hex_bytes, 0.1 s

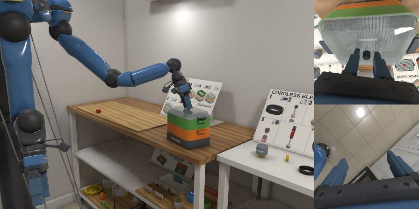R -336 446 741, 17 94 -30, 21 -33 -92, 94. L 158 335 1425, 34 93 10, -27 0 96, 34. Base. Camera 530, 0 22 97, 100 0 0

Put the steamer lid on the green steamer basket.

800800800800800800000800800800800800800728800800800
